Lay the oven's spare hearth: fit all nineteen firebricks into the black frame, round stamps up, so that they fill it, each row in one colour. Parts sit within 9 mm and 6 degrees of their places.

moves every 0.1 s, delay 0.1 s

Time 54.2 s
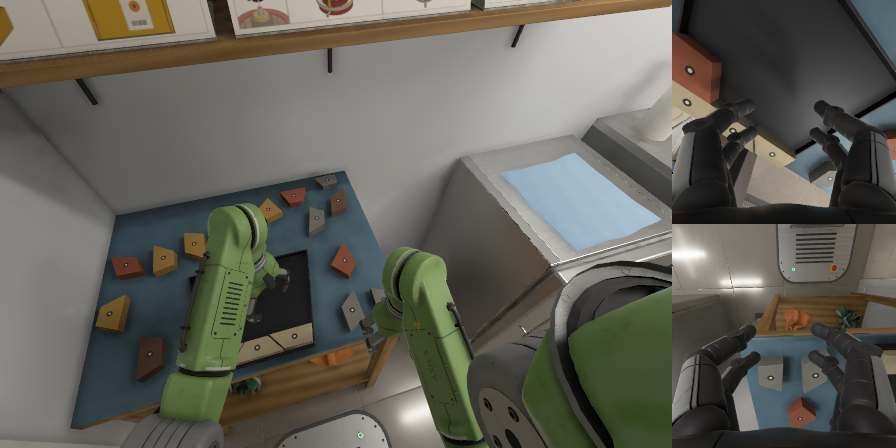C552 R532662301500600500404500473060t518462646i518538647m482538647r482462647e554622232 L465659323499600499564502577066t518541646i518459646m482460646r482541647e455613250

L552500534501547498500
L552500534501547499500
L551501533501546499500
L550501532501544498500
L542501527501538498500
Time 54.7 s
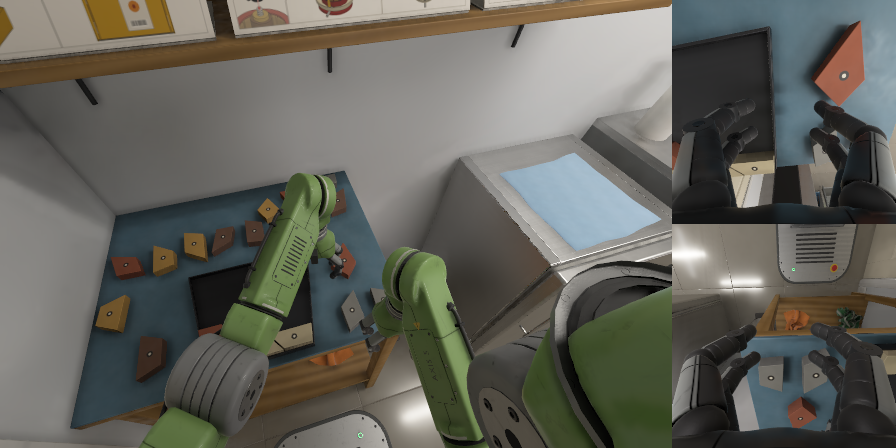C552 R532662301500600500404500473060t518462646i518538647m482538647r482462647e554622231 L493660341498600498600502501066t518541646i518459646m482460646r482541647e467606271

L531500520502528499500
L518500512502517499500
L507500505501508499500
hold
hold
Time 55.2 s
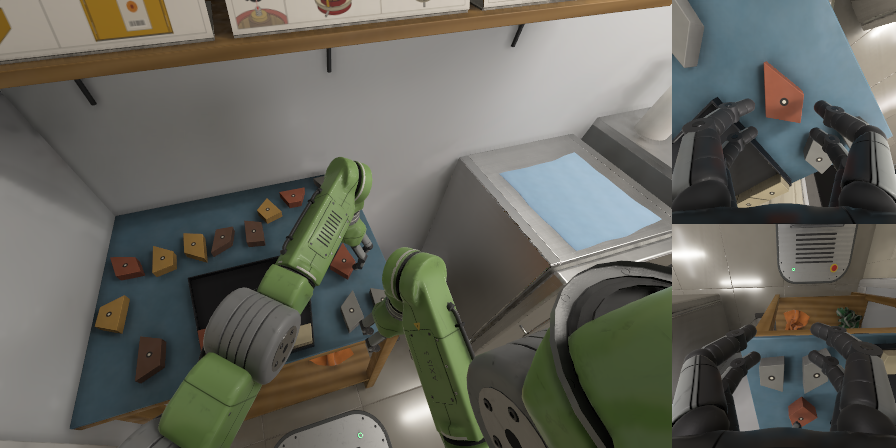C552 R532662301500600500404500473060t518462646i518538647m482538647r482462647e554622231 L508661351499600499590501457066t518541646i518459646m482460646r482541647e476600281

hold
hold
Le499509499
Le499508499
hold
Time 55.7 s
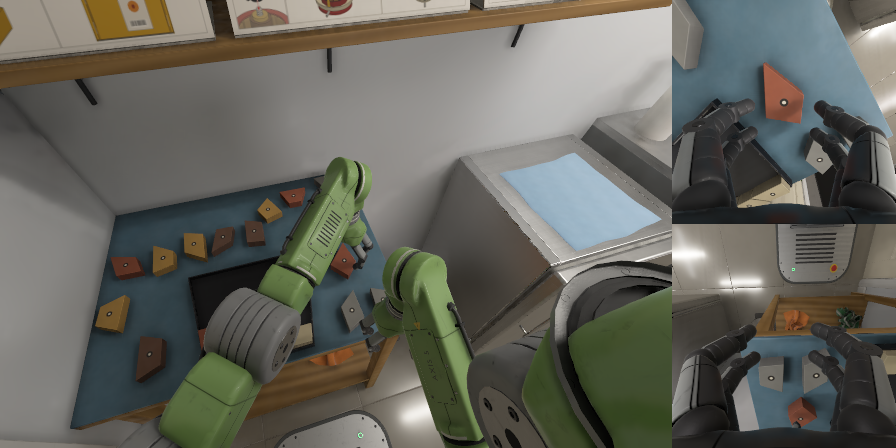C552 R532662301500600500404500473060t518462646i518538647m482538647r482462647e554622231 L508661351499600499590500457066t518541646i518459646m482460646r482541647e476601281

hold
L499503499e499497499
L499509499501501499500
L499519499
L499526498t500497500i500503500m500503500r500497500
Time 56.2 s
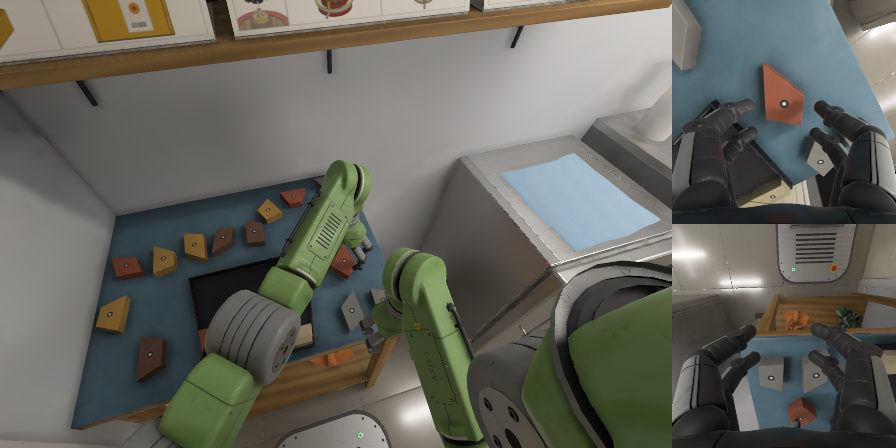C552 R532662301500600500404500473060t518462646i518538647m482538647r482462647e554622231 L508663351500600500590500457066t518541646i518459646m482460646r482541647e476602281

L500521499t500492500i500508500m500509500r500492500
L500513499t500497500i500504500m500504500r500496500
L499505499t500488498i500518497m500518497r500482497
Lt500497500i500504500m500499500r500496500
Lm500503500r500497500
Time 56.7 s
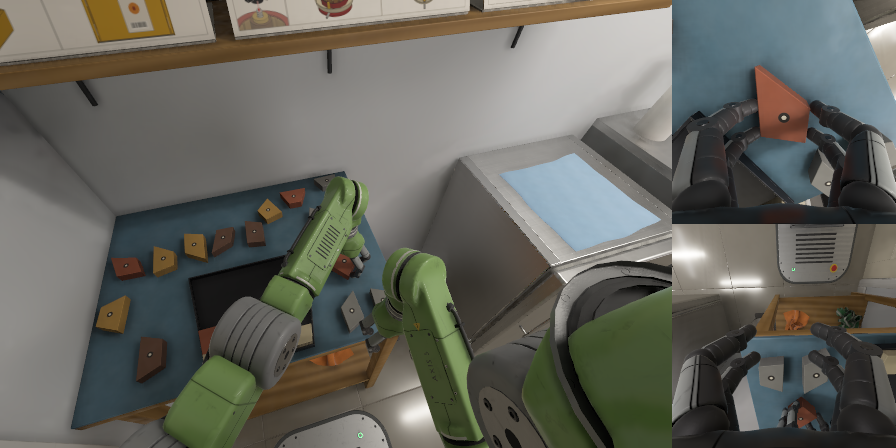C552 R532662301500600500404500473060t518462646i518538647m482538647r482462647e554622231 L508673351500600500590500457052t518534646i518466646m482466646r482534646e475606281

Lt500487498i500519496m500519496r500480496
Lt500476493i500535488m500536488r500464488
Lt500471490i500542483m500542483r500458483
Lt500474491i500538485m500538485r500461484
Lt500476493i500535488m500535488r500464487
Lt500478493i500533489m500533489r500467488
Lt500479494i500532490m500532490r500468490
Lt500480494i500531490m500531490r500469490
L498499498i500530490m500530490r500470490
Li500530491m500530491
Lt500480495
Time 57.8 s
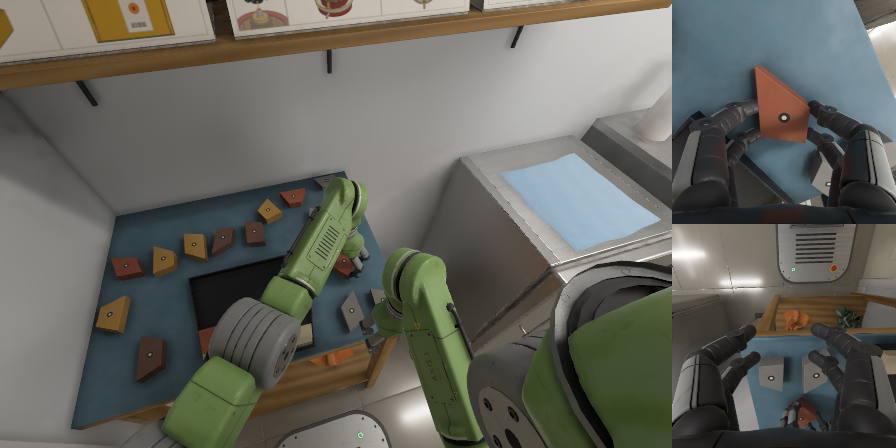C552 R532662301500600500404500473060t518462646i518538647m482538647r482462647e554622231 L508673351500600500590500456050t518533646i518467646m482467646r482533646e475606281

hold
hold
L499495499
L499489499
L499479499
L500472499
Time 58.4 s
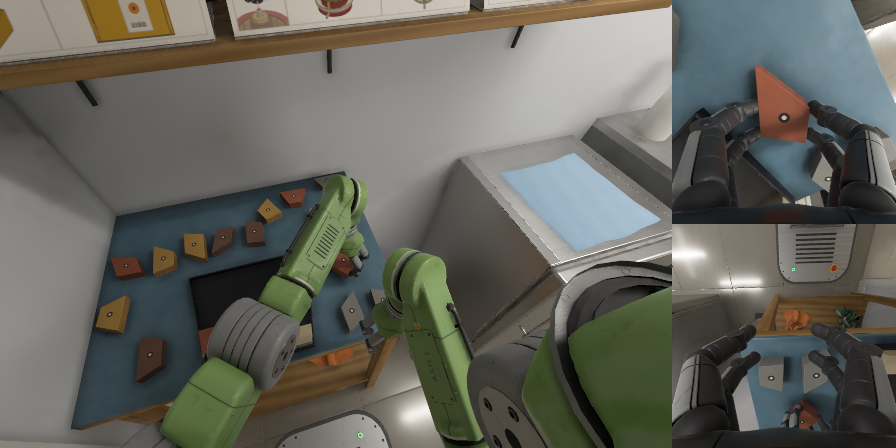C552 R532662301500600500404500473060t518462646i518538647m482538647r482462647e554622231 L507668351500600500590500457050t518533646i518467646m482467646r482533646e475605280

L499474498500498500500
L497483496500494500500
L492491492500484500500
L487495487500472500500
L483497482500462500500
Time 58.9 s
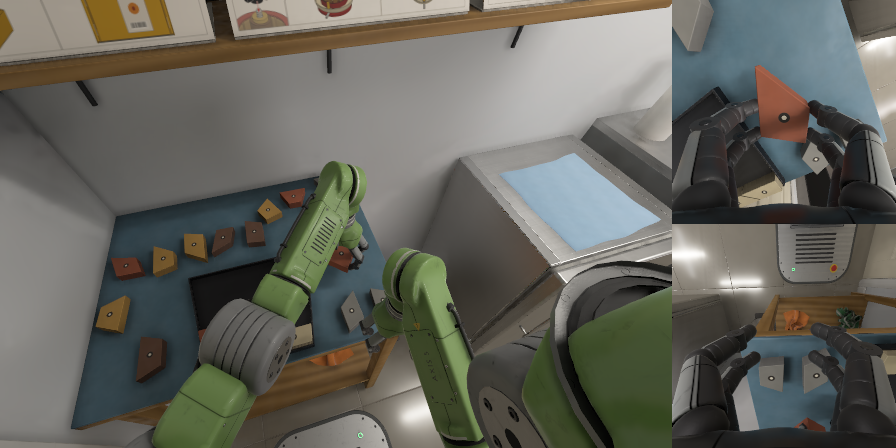C552 R532662301500600500404500473060t518462646i518538647m482538647r482462647e554622231 L505660349500600501596500473050t518533646i518467646m482467646r482533646e474603279

L480498479499455500500t500481495i500529491m500529491r500471491
L479498478499452500500
L479498478499451501500
L479499478499451501500
L479500478500451500500
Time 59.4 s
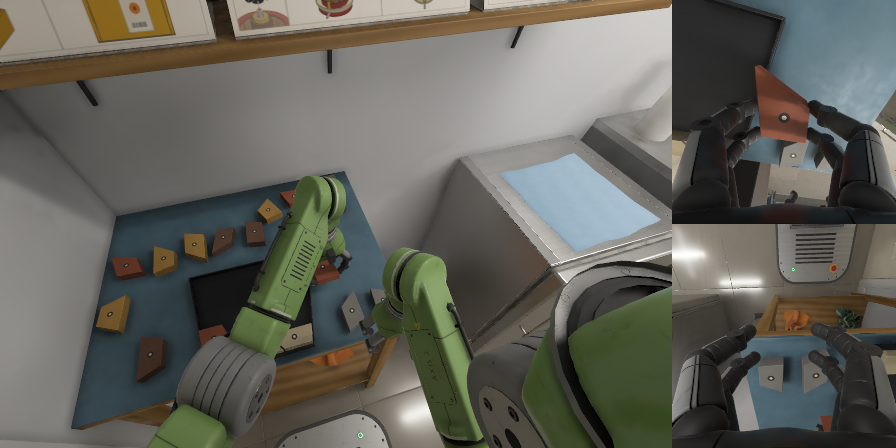C552 R532662301500600500404500473060t518462646i518538647m482538647r482462647e554622231 L495660338500600500584500554050t518533646i518467646m482467646r482533646e468610269

L479502477500451500500
L479502477499451501500
L479502478499451501500
L480503480499454500500
L483503483499462500500
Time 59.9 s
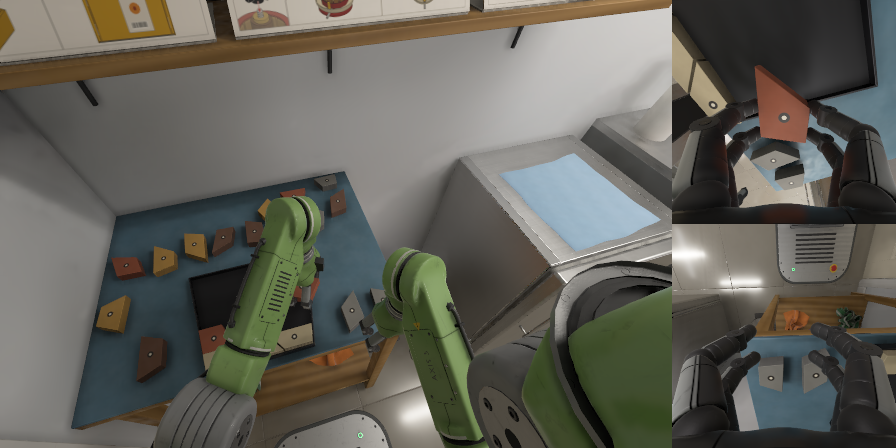C552 R532662301500600500404500473060t518462646i518538647m482538647r482462647e554622232 L484661327500600501509499600050t518533646i518467646m482467646r482533646e461618257

L488502486499471501500
L493502491499483501500
L497501496500493500500
L499500499500498500500
hold
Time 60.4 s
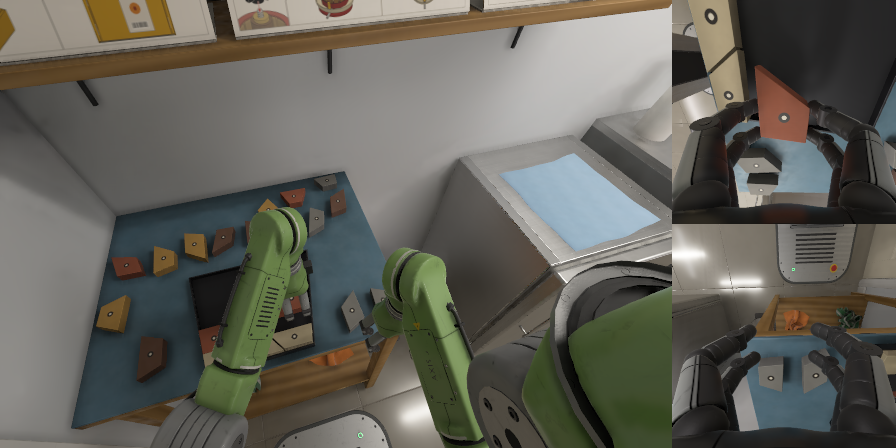C552 R532662301500600500404500473060t518462646i518538647m482538647r482462647e554622232 L479662323500600500472500596050t518533646i518467646m482467646r482533646e458622252

hold
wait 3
L501499499
hold
hold
hold
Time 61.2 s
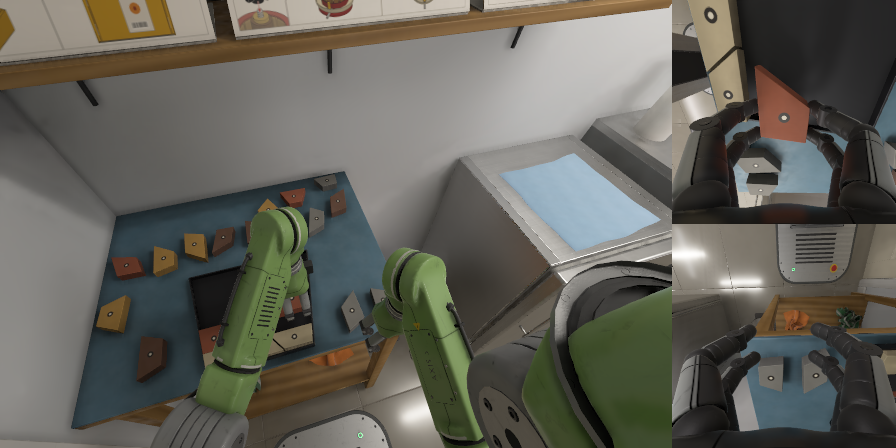C552 R532662301500600500404500473060t518462646i518538647m482538647r482462647e554622231 L479662323500600500473500596050t518533646i518467646m482467646r482533646e458622252

L500502499
L500507499
L500515499
L500521499500499500500t500485496i500523494m500523494r500477494e499507497
L500518498t500495499i500508499m500508499r500492499
L500510498t500501500i500499500m500499500r500501500
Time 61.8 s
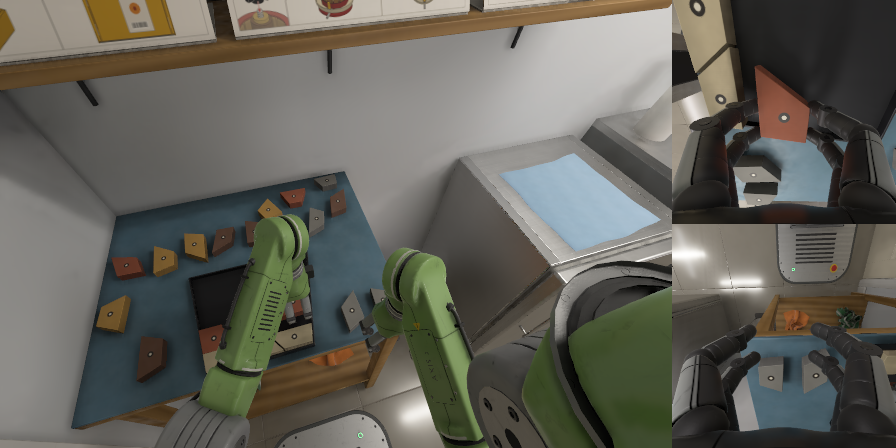C552 R532662301500600500404500473060t518462646i518538647m482538647r482462647e554622231 L480668323500600500472500596050t518533646i518467646m482467646r482533646e458625251

L500504499t500501500i500499500m500499500r500501500
Lt500501500i500499500m500499500r500501500
L500499499498500500500t500502500i500498500m500498500r500502500
L500498500496500499500t500504500i500496500m500496500r500503500
L500496502490500497500i500497500m500497500r500503500
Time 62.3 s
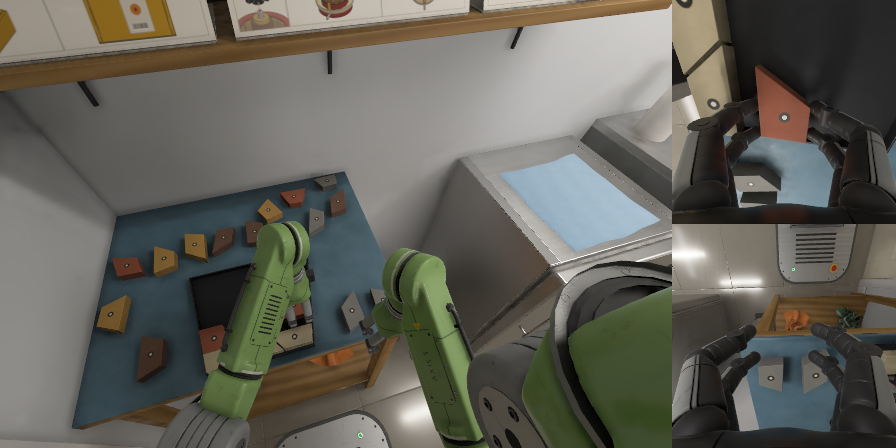C552 R532663301500600500404500473060t518462646i518538647m482538647r482462647e554623232 L480671323500600499472501596055t518536646i518465647m482465646r482536647e458626252

L500495502485500495500t500502500i500498500m500498500
L501495499487500496500m500499500
L502497494493500498500e500485507
L503498488e499491494
L504499484e499496488
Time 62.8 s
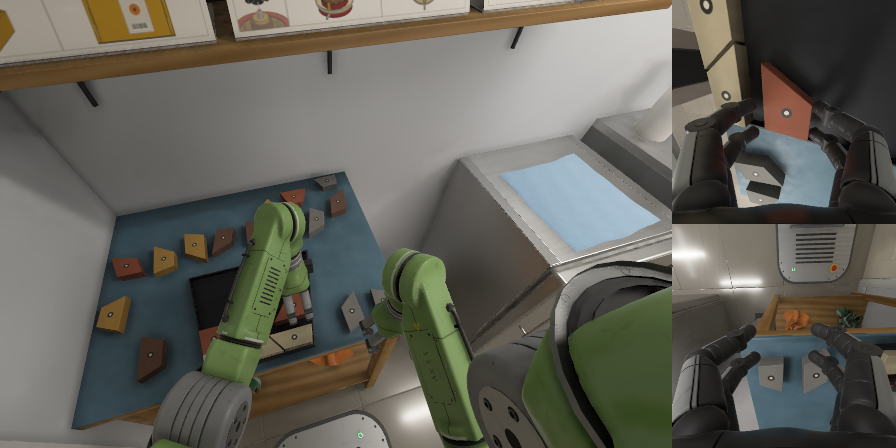C552 R532663301500600500404500473060t518462646i518538647m482538647r482462647e554623231 L480670322505598480473521594061t518539646i518462647m482462646r482539647e459619259

L504500483500500500500e499499488
L503499487
L502500493t500499500
L501500497
hold
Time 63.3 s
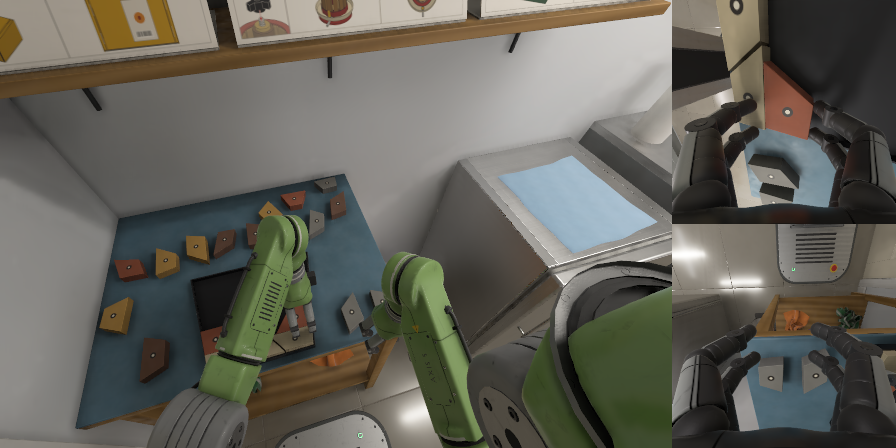C552 R532665302500600500404500473060t518462646i518538647m482538647r482462647e554624231 L482672316505598480473521594062t518540646i518462647m482462646r482539647e459620255

hold
hold
L499495500
L499489501501500500500
L499482501506500502500
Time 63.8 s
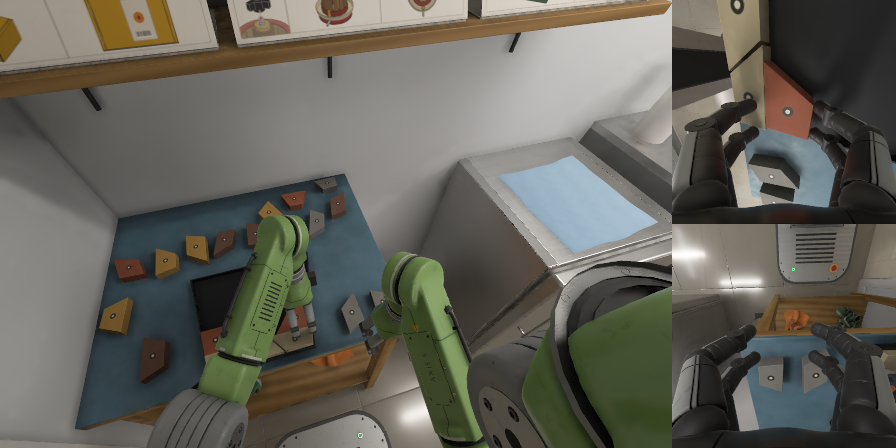C552 R532665301500600500404500473060t518462646i518538647m482538647r482462647e554624231 L482671316505598480473521594062t518540646i518462647m482462646r482539647e459619255

L497479500510499503500
L490485500512494504500
L481492503512488504500t500497500i500502500m500502500r500497500
L466496508508480503500i500505500m500505500r500495500
L453498512503473502500t500492499i500513498m500513498r500488498
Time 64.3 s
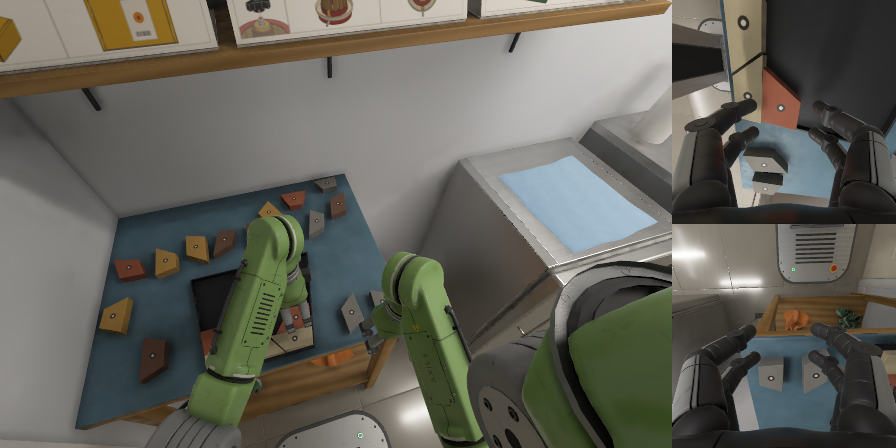C552 R532665302500600500404500473060t518462646i518538647m482538647r482462647e554624232 L476663318501600499460502592059t518537646i518462647m482462646r482538647e456621247

L445498515500468501500t500498500i500503500m500503500r500497500
L441498517500465500500t500501500i500497500m500497500r500502500
L439498517500464500500m500494501
L439499516500464501500
L439499516500464501500
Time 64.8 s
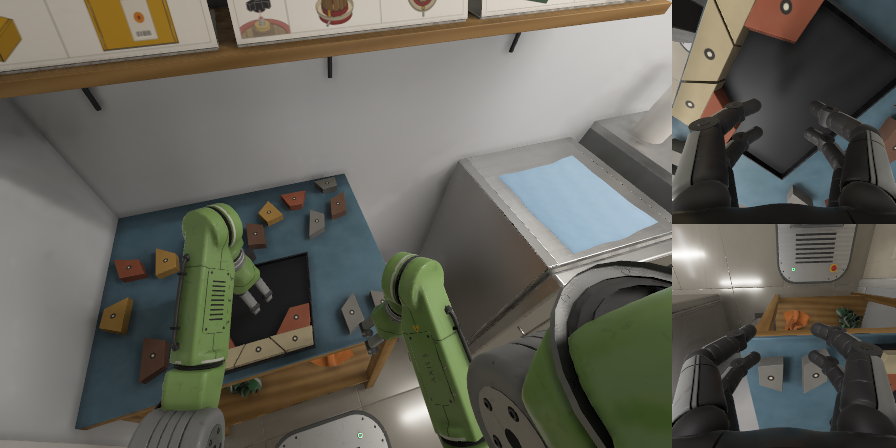C552 R532665301500600500404500473060t518462646i518538647m482538647r482462647e554624231 L446663327501600500414501551054t518535646i518465646m482465646r482535646e449622254

L439499516500465501500
L440498516500465501500
L440499516500464501500
L439500516500464501500
L440500516501464501500
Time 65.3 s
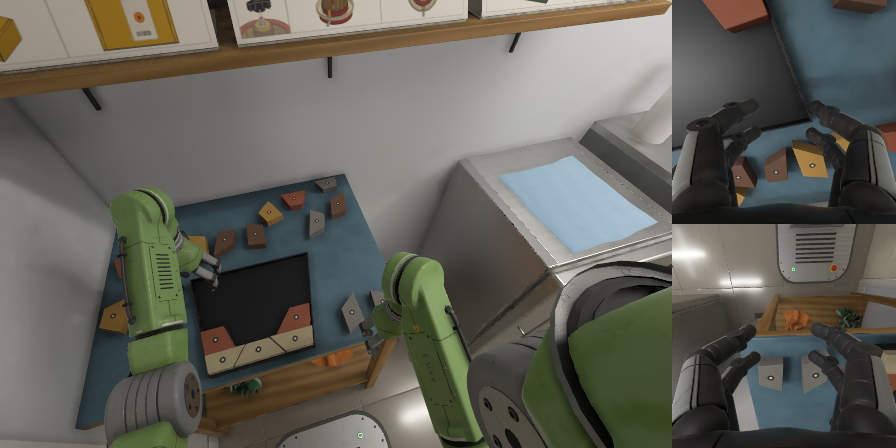C552 R532665301500600500404500473060t518462646i518538647m482538647r482462647e555624231 L416663335501600499400501494055t518536646i518464646m482464646r482536646e439621265

L440499516501464501500
L440499516501464502500
L440500516500465502500
L442501516501466501500
L448500515501469501500
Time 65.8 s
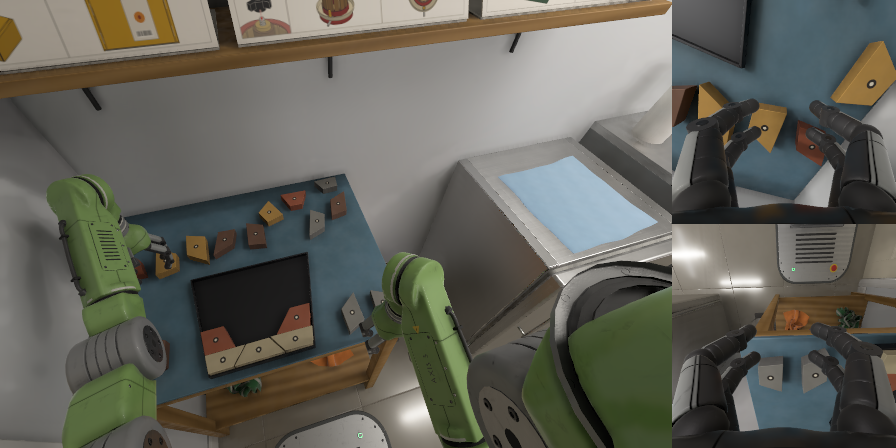C552 R532665301500600500404500473060t518462646i518538647m482538647r482462647e555624231 L384663344501600499425500434055t518536646i518464646m482464646r482536646e422616279

L458500512501474501500
L473499507501483501500
L487499503502491501500
hold
L501498500
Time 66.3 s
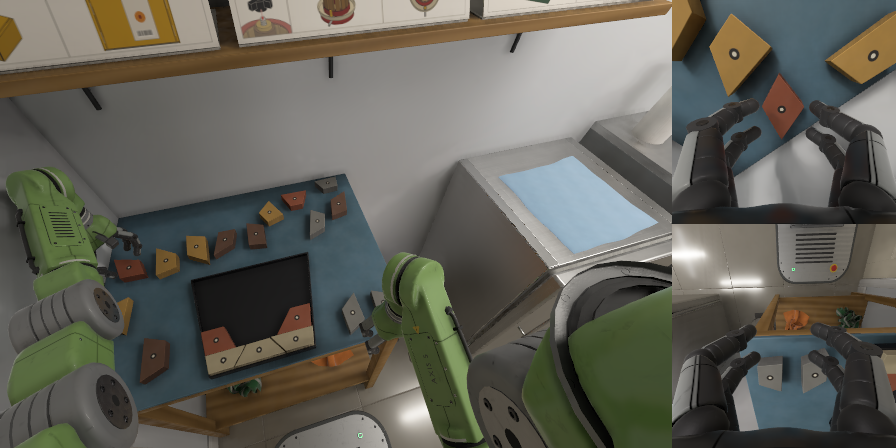C552 R532665301500600500404500473060t518462646i518538647m482538647r482462647e555624230 L365664349501600500457500410055t518536646i518464646m482464646r482536646e410605287

L502499500500500501500
L501499500
hold
hold
hold
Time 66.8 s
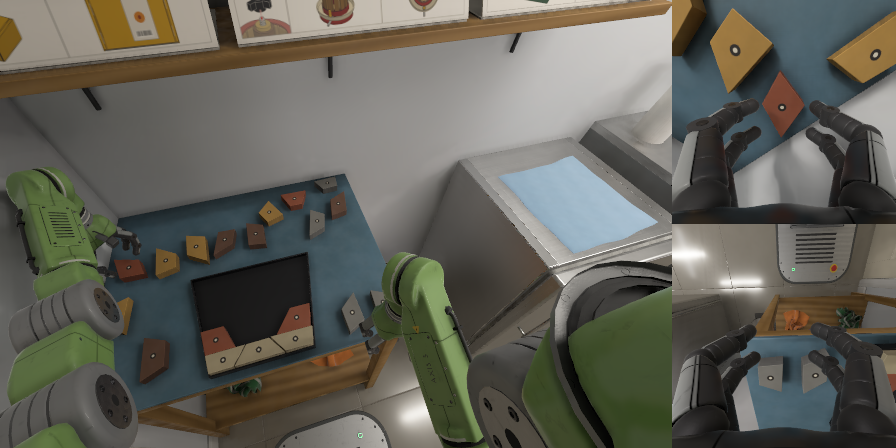C552 R532665301500600500404500473060t518462646i518538647m482538647r482462647e555624231 L364664350500600500458500409055t518536646i518464646m482464646r482536646e410605287

L502499499
hold
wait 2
L502503500
L502509500
L502518500
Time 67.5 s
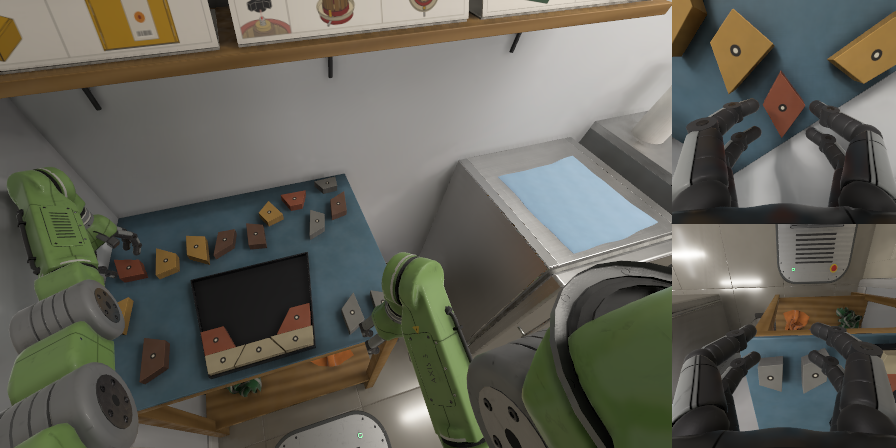C552 R532665301500600500404500473060t518462646i518538647m482538647r482462647e555624231 L365665350500600500458500409055t518536646i518464646m482464646r482536646e410605287

L502525500500501501500t500498500i500502500m500503500r500497500
L502522500t500492500i500508500m500508500r500492500
L501512500t500498500i500504500m500504500r500496500
L501505499t500488497i500518496m500517496r500483496
Lt500478493i500531489m500531489r500469489
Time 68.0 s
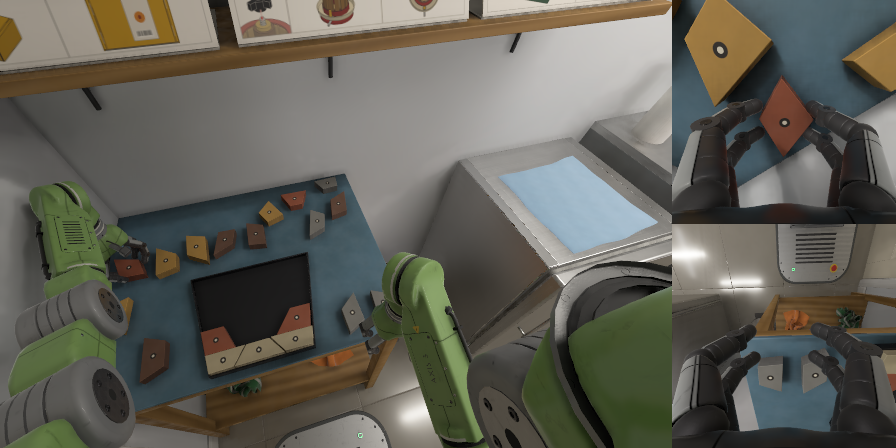C552 R532665301500600500404500473060t518462646i518538647m482538647r482462647e555624231 L365675350500600500457500410046t518531646i518469646m482469647r482531646e410607287

Lt500471489i500539482m500539482r500460482
Lt500474490i500538483m500536483
Lt500476491i500536484m500535485r500463484
Lt499477492i500535486m500533486r500465485
Lt499478492i500534486m500532486
Lt499479492i500533486m500531487r500466486
L501498499t499479493i500532487r500467487
L501494499m500530488
L501489499
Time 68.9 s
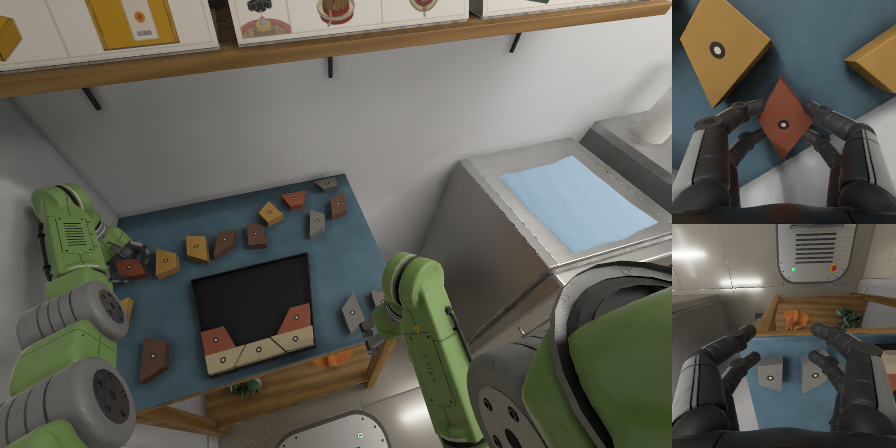C552 R532665301500600500404500473060t518462646i518538647m482538647r482462647e555624231 L365675350500600500457500410038t519527645i518473645m482474645r482528645e410607287

L501479499
L501471499
L504473498500501500500
L509482496500504500500
L521491493500512500500
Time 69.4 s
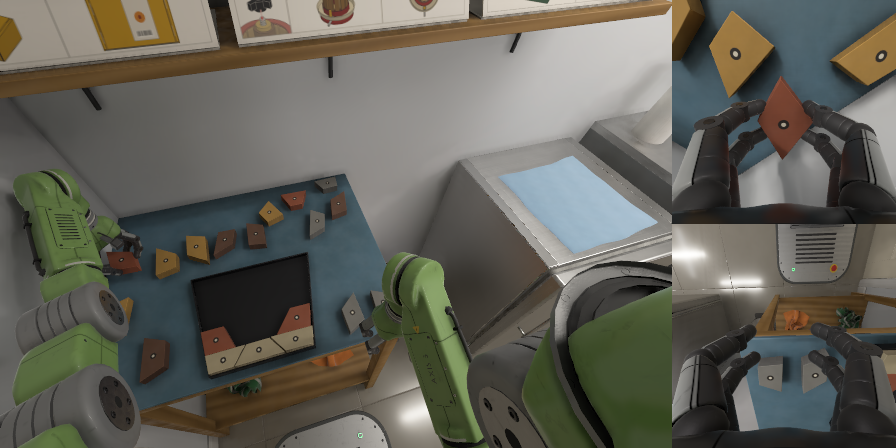C552 R532665301500600500404500473060t518462646i518538647m482538647r482462647e555624231 L366665350499600500456500410038t519527645i518473645m482474645r482528646e411607287

L535495490500520500500
L548497486499527500500
L557497483499532500500
L562498482499534499500
L562498482499535499500
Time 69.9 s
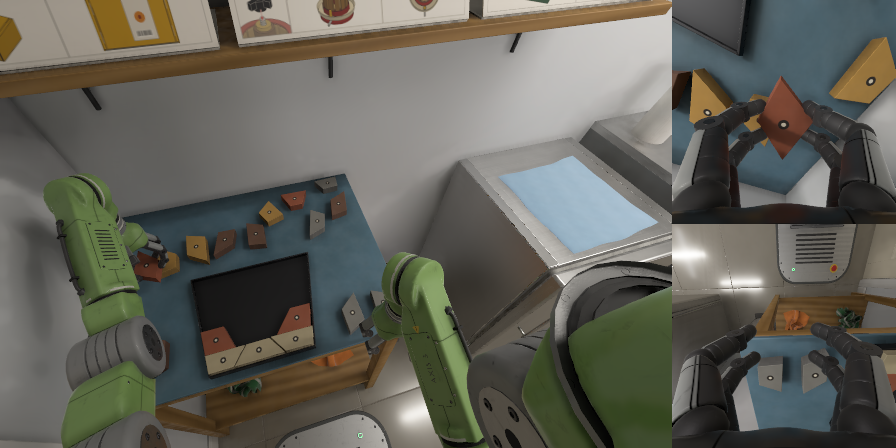C552 R532665301500600500404500473060t518462646i518538647m482538647r482462647e555624231 L388663343499600501421500438038t519527645i518473645m482474645r482528645e423618278

L562499482499535499500
L561500482499535499500t500480493i500531488m500529488r500468487
L561500482499535500500
L561500483499535500500
L562501482499536499500
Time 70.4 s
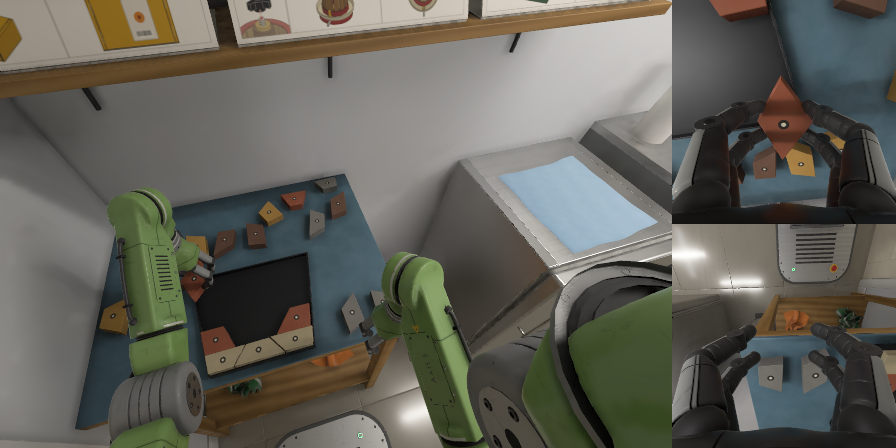C552 R532665301500600500404500473060t518462646i518538647m482538647r482462647e555624231 L421663334499600501400499498038t519527645i518473645m482474645r482528645e440624264

L562502482499536499500
L561503482499535499500
L558503483499533499500
L550502485499528499500
L539502488499523499500
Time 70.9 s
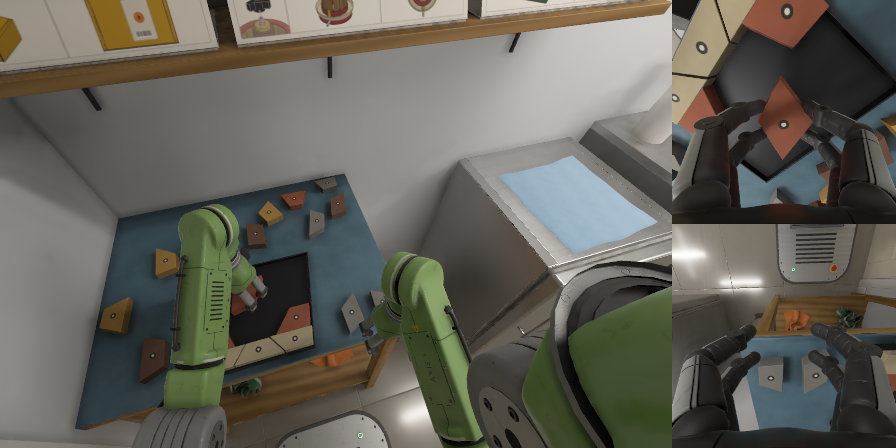C552 R532665301500600500404500473060t518462646i518538647m482538647r482462647e554624231 L452664325500600501418499557038t519527645i518473645m482474645r482528645e451625252

L524501492500514499500
L511500496500507499500
L504500498
L501500499
hold
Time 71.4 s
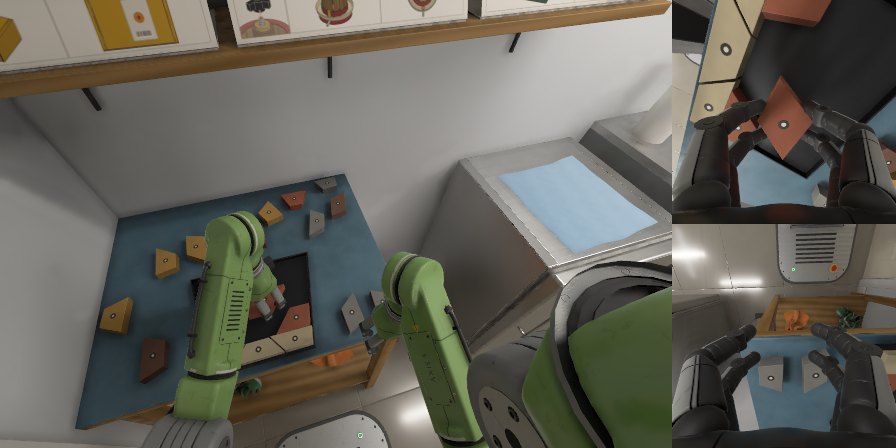C552 R532665301500600500404500473060t518462646i518538647m482538647r482462647e554624231 L461665322500600500430500571038t519527645i518473645m482474645r482528645e454625249

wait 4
L499499499
hold
hold
Lt499480493i501531487m501529488r501468487
Li501531487m501529488r501468487
L500501499i501531487m501529488r501468487
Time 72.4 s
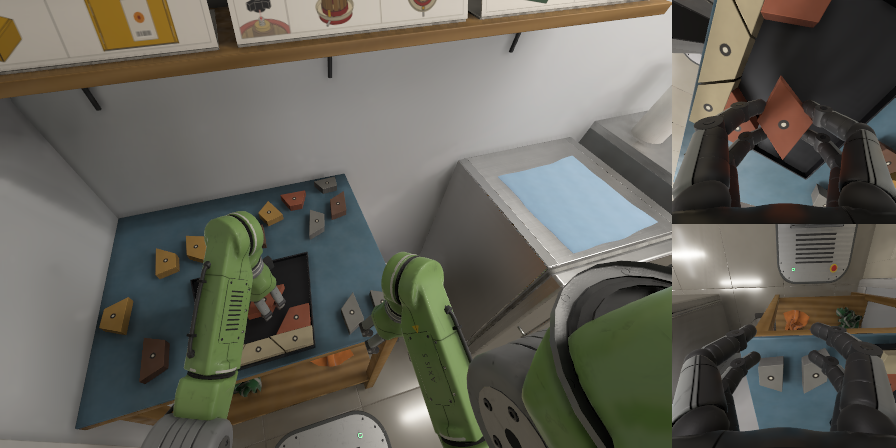C552 R532665301500600500404500473060t518462646i518538647m482538647r482462647e554624231 L461665322500600500430500571038t519527645i518473645m482474645r482528645e453625249

L500504499i501532487m501529488r501468487
L500511499500501500500i501532487m501529488r501468487
L500519498i501532487m501529488r501468487
L500520499t500489497i501517495m501516495r501483495
L500514499t501500500i500501500m500501500r500499500
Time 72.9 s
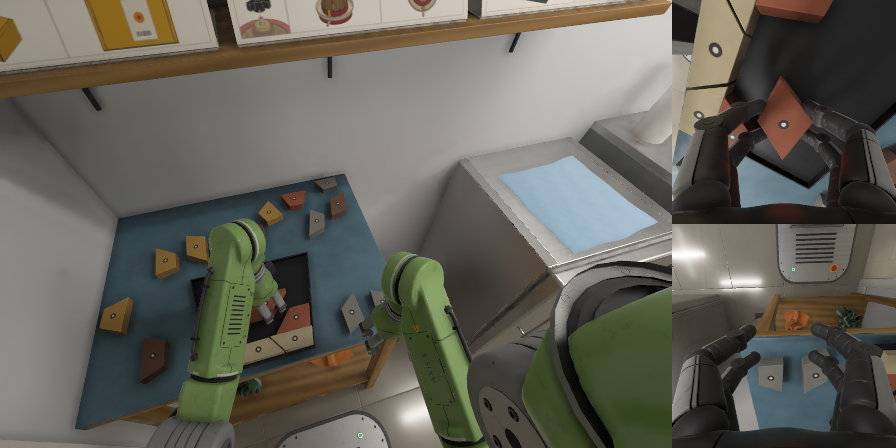C552 R532665301500600500404500473060t518462646i518538647m482538647r482462647e554624231 L461671322500600500430501572038t519527645i518473645m482474645r482528645e453628248

L500507499t500501500i500499500m500499500r500501500
Lt500501500i500499500m500499500r500501500
Lt499502500i500499500m500499500r500501500
Lt499502500i500498500m500498500r500502500
L500498499t500503500i500498500m500497500r500502500
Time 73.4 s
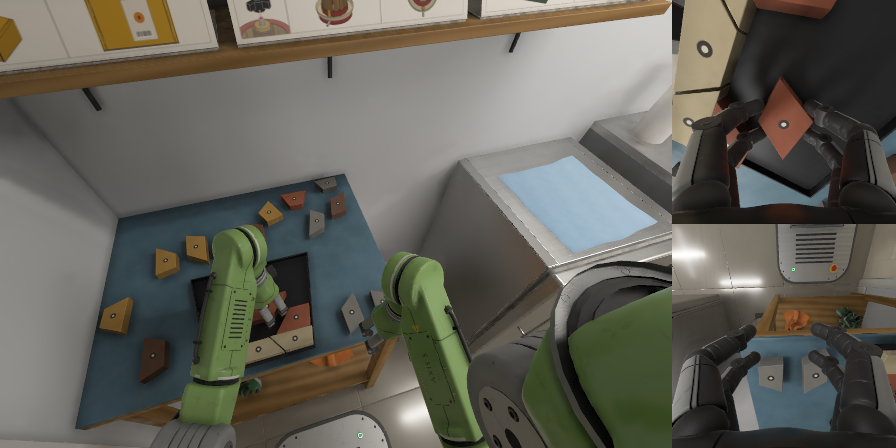C552 R532665301500600500404500473060t518462646i518538647m482538647r482462647e554624231 L461674322500600500430500572044t519530646i518470646m482472646r482531646e453630248

L500494499m500498500r500502500
L500490500499504499500t500501500r500501500
L500488501497510497500t500501500i500498500m500497500r500501500
L499489503492520495500t499501501r500501501
L499491506486532492500i500498501m500497501
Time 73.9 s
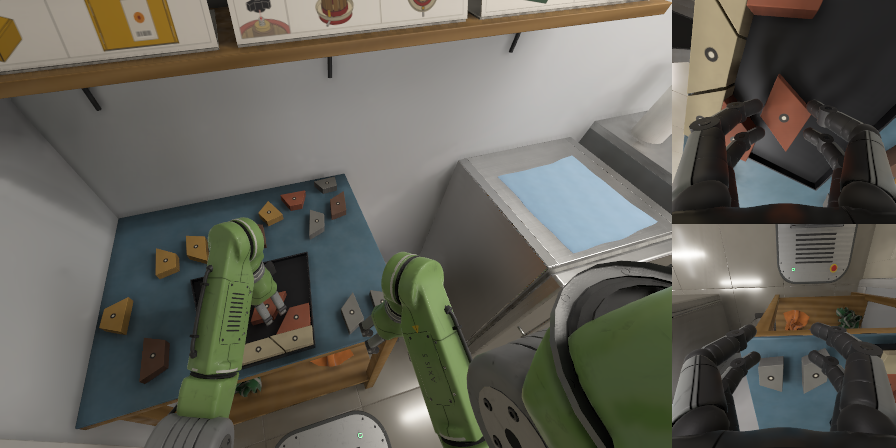C552 R532665302500600500404500473060t518462646i518538647m482538647r482462647e554624231 L461670323503600496438505579048t519532646i518468646m482468646r482533646e453628250

L500496506486533492500t500501501r500501501
L500504503491522495500t500501500r500501500
L500509500496510499500
L500508497e500499500
Re500500500 L501505492e500498493
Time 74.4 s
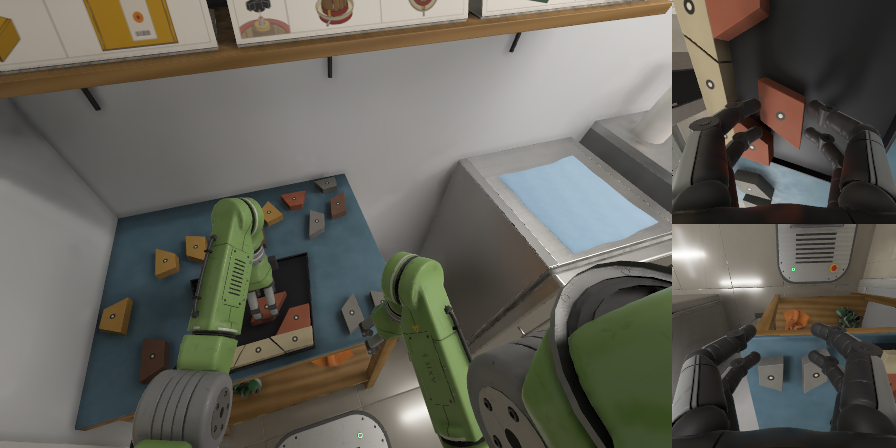C552 R532665301500600500404500473060t518462646i518538647m482538647r482462647e555624231 L461671324506597477474524594052t518534646i518466647m482466647r482534647e453617261

L503502486
L506501480
L507500476
L507500476
L505499482
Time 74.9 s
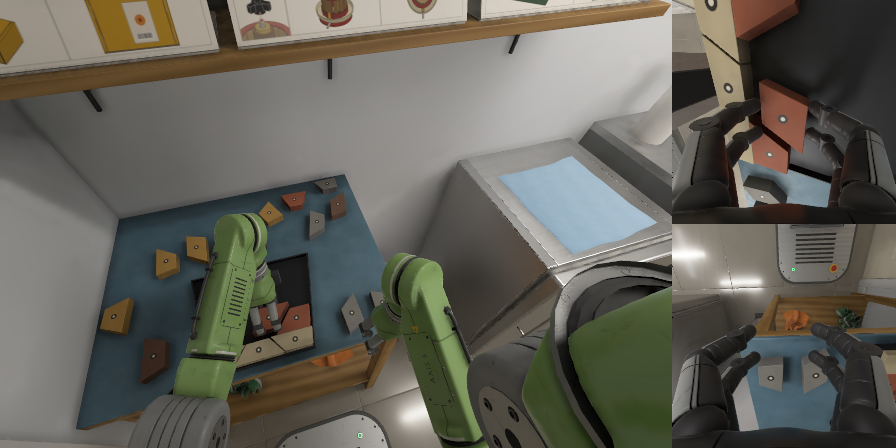C552 R532666301500600500404500473060t518462646i518538647m482538647r482462647e554625231 L463673315506597478474523594052t518534646i518466647m482466647r482535647e453618254

L502499490
L501500496
hold
Lr500499500
hold
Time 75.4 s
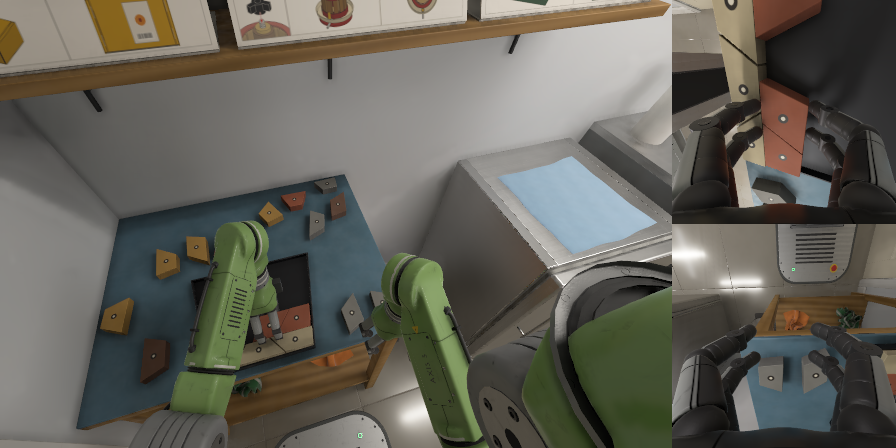C552 R532666301500600500404500473060t518462646i518538647m482538647r482462647e555625231 L464673312506597477474524594052t518535646i518466647m482466647r482535647e454619249

L500497500
L499493501
L499487501504500501500
L500481500509500502500
L500481498513500503500
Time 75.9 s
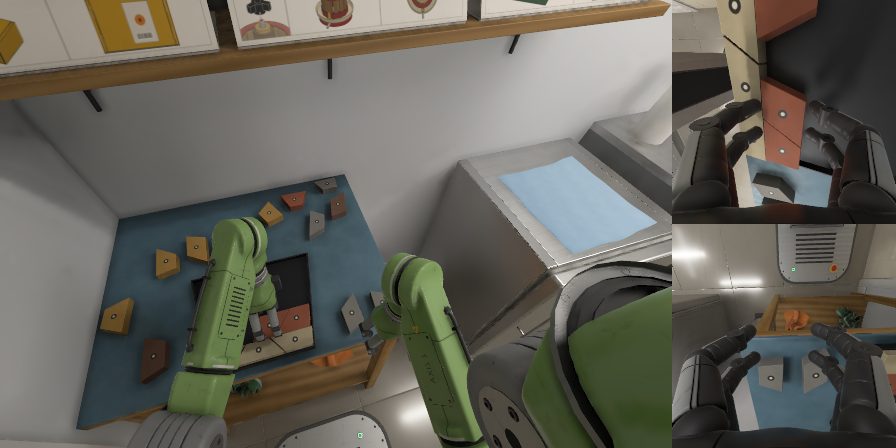C552 R532666301500600500404500473060t518462646i518538647m482538647r482462647e554625231 L464669312505598481474520594052t518534646i518466647m482466647r482534647e453618249

L500488497514500504500
L500496497511500504500
L501499499506500502500
hold
hold
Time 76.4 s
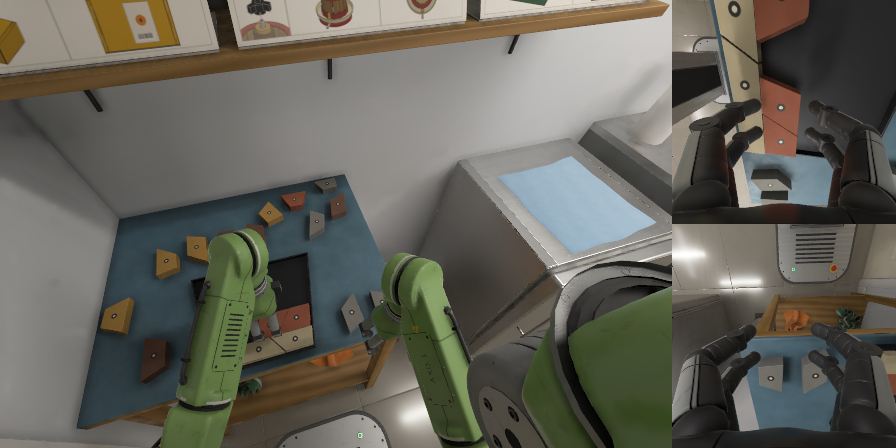C552 R532666302500600500404500473060t518462646i518538647m482538647r482462647e554625232 L464665313500600500473500596052t518534646i518466647m482466647r482534647e453622240

L499500500500500500500
hold
hold
B500500498
B500499490
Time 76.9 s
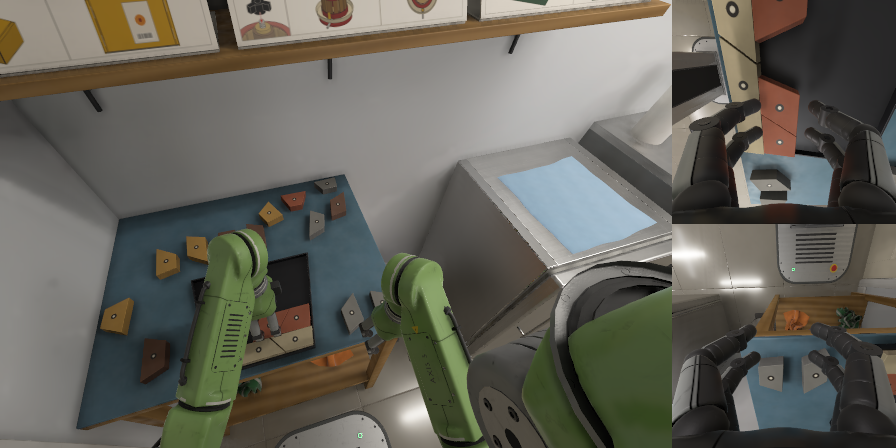C552 R532666301500600500404500473060t518462646i518538647m482538647r482462647e554625231 L464665313500600500473500596052t518534646i518466647m482466647r482534647e453622239

B501497478
B502495465
B502494454
B502493444
B502492435
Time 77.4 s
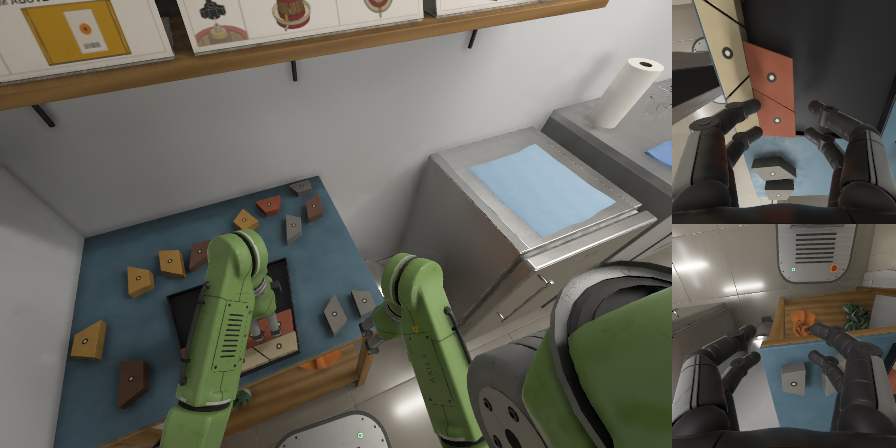C552 R532666301500600500404500473060t518462646i518538647m482538647r482462647e554625232 L464665313500600500473501596052t518534646i518466647m482466647r482534647e453622238

L501499499 B503491429
B503491425
B503490423
B502490422
B502490425
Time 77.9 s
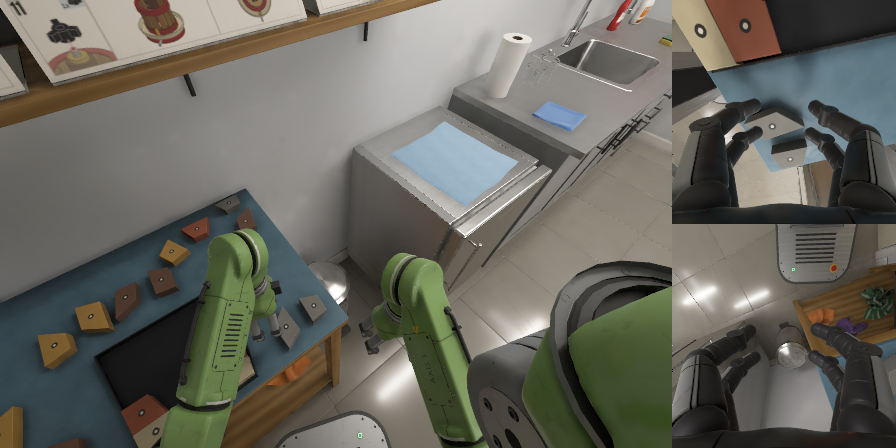C552 R532666301500600500404500473060t518462646i518538647m482538647r482462647e554625232 L464665313500600499473501596052t518534646i518466647m482466647r482534647e452622237

B503491429
B503492435
B502493443
B501494453
B501496464
